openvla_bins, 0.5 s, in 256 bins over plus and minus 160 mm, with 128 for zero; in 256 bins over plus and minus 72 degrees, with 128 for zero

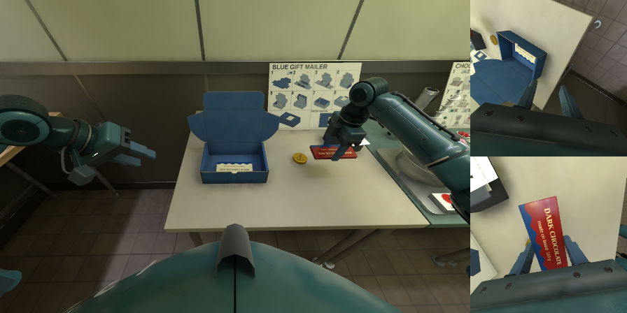R 328 -22 572, 0 66 75, 3 75 -66, 58. L -238 4 434, 41 28 87, -88 38 29, 44. Base. Head 0 46. Camera 514, 0 -70 -72

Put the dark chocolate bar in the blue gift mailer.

27 135 119 135 129 129 128 128 128 128 128 128 128 102 128 128 128 128 128
